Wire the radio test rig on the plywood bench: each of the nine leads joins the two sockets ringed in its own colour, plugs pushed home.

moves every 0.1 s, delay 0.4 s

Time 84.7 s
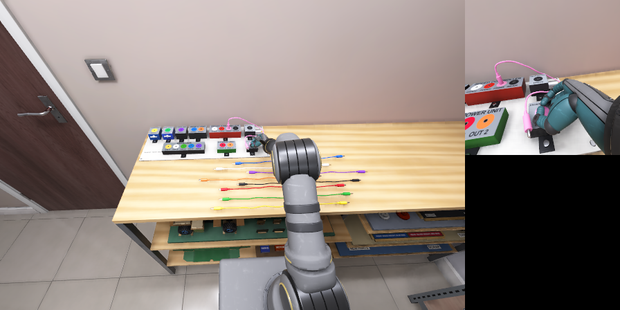C547 R520652412430564532542500591000t515533589i515549591m506537556e530573314

R500489500t500489500i499510500
R500479500t499484500i498515499
R500472500t499485500i498514500
R501471500
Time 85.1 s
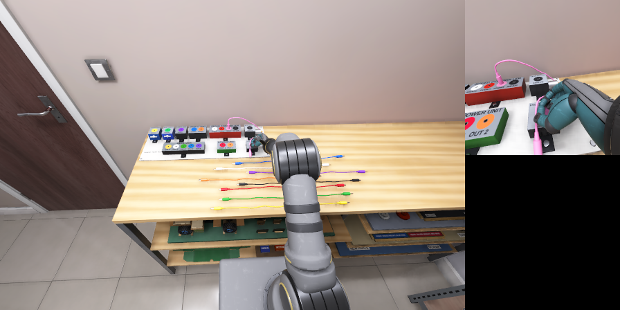C547 R520648412430564532541500591000t515535590i516545592m506536562e530569315

R501478500t500494500
hold
Rt500499500
R500498500
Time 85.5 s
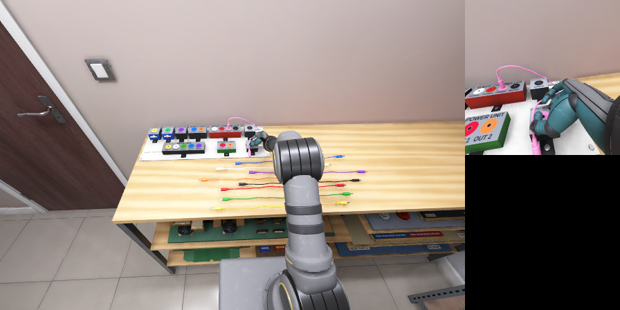C547 R519643412430564532541500591014t514521591i514559592m506536563e530567313

hold
hold
R500489500502498495500t500503500i500497500
R500478499504495489500t501505500i501495500
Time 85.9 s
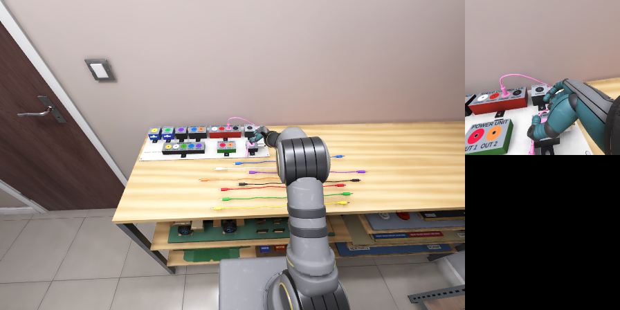C547 R520642412430564532542500591021t514516590i513563592m506536563e531568310

R500464499506491481500i501495500
R499457497508487474500i500496500
R498456497509484470500t500502500i500498500
R497462496509481469500t500502500
R496473495508478469500t499499499i500498499
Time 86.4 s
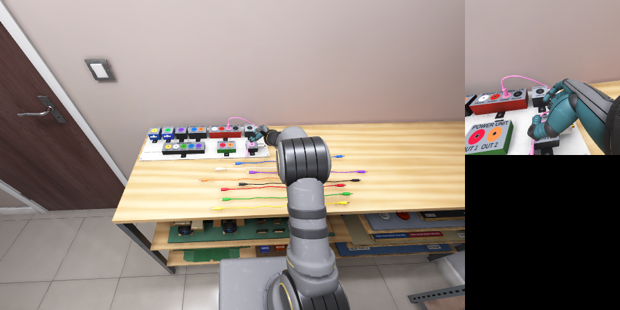C547 R519635412432566531539497592018t514518591i514560592m506536563e530563309

R495485494506476470500t500501499i501496498m500500498
R494493492505474472500t500499500i500499500m499500500
R493497491504472474500t500502500i500498500m500500499
R493499490504470476500t500501501i499502501m500500501
